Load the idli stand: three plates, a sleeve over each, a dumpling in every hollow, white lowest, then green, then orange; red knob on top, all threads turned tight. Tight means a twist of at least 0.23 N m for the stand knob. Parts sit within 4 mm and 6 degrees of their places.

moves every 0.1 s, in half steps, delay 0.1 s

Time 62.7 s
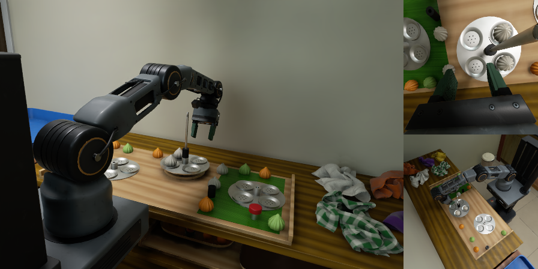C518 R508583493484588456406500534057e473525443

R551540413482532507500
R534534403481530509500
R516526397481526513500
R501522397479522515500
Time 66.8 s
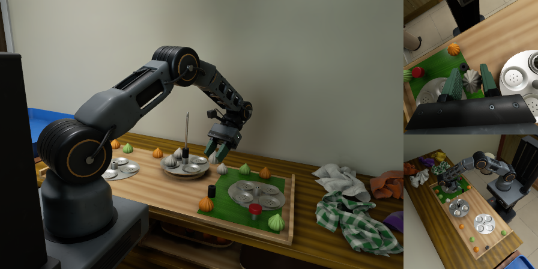C518 R514582454455571446423500564036e484511426

R461404459500502500500
R445416447
R435434437500504500500
R429466435499508502500
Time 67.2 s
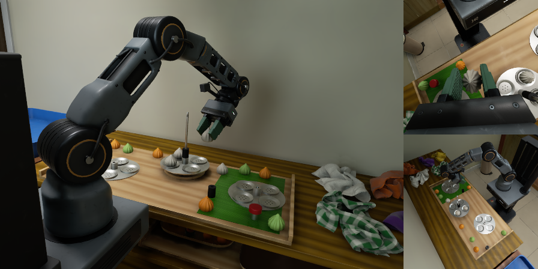C518 R504560444454571447424500565036e471492412

R426494438499514502500
R438520457499518502500
R454534478500520500500
R479522512500524500500
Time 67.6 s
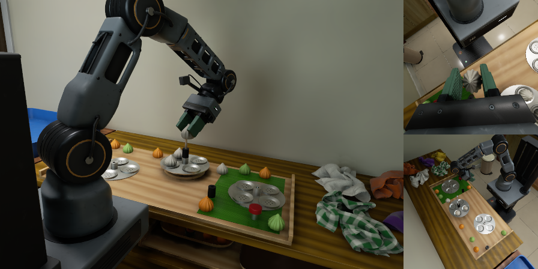C518 R491559433449571451430500572036e464485404

R496498539500530500500
R511478563500536500500
R519470576500538500500
R516472576500540500500
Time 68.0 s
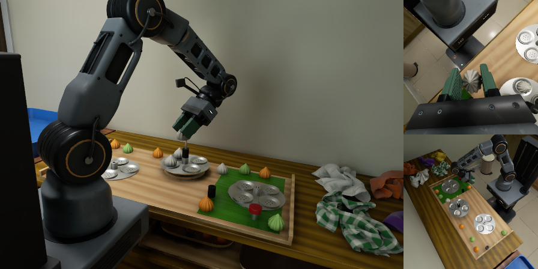C518 R489560440440571462447500585036e466486406

R508476570500540500500
R501470563500540500500
R499458559502540501500
R495448558502542501500
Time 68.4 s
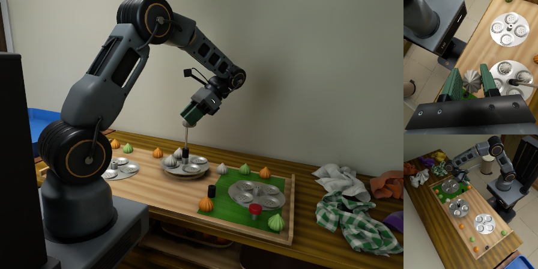C518 R491554455432571481473501596036e469489409

R493446557500540500500
R493450560501538498500
R498458563501536498500
R509460566500526500500
